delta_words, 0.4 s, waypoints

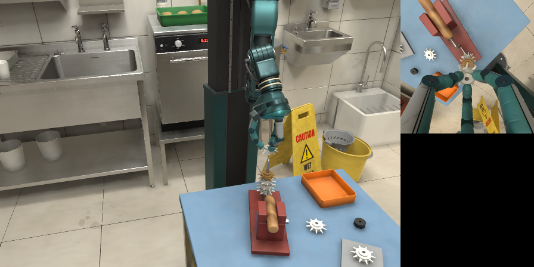R 184 511 812, -1 100 -5, -36 5 93, 20, tips 0 -17 152, 17 10 153, -17 10 153. Base. Camera 1591, -1 50 86, 100 2 0

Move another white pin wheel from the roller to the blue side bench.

R left 50 down 19 near 35 tipnear 18 tipleft 4 close 15t500507497i489494494m511494494 B500500500
